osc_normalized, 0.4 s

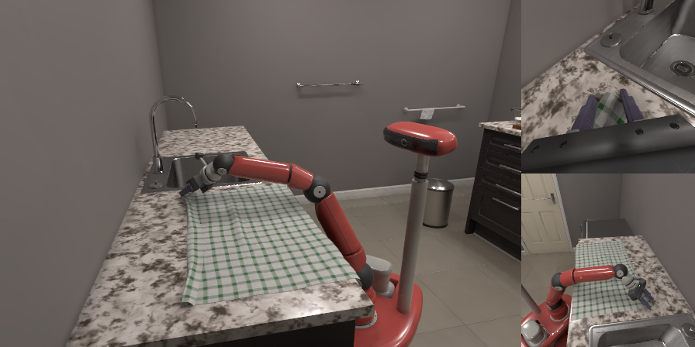R 313 -613 935, 10 -80 -59, -99 -12 0, 42. Camera 1134 317 1415, -77 -54 -33, -57 82 -3

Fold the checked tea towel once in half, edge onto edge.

[0.003, -0.001, -0.046, 0.000, 0.000, 0.000, 0.23]
